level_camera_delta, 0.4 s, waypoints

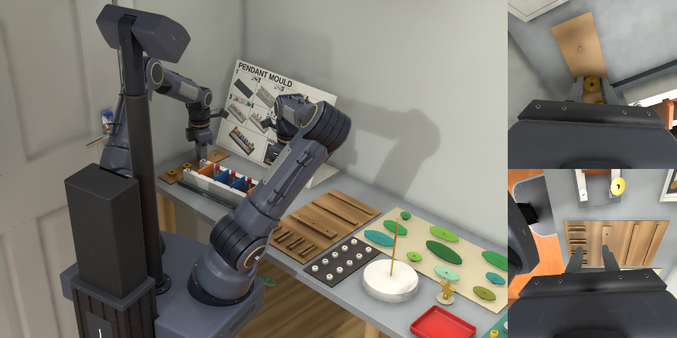R 92 1081 1723, -1 100 -1, 65 1 76, 36. L -174 1221 2079, 0 100 0, 37 -1 -93, 32. Camera 1236, 0 52 85, 100 0 0

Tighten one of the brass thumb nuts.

R470532588501404500500 L500500501500500500486
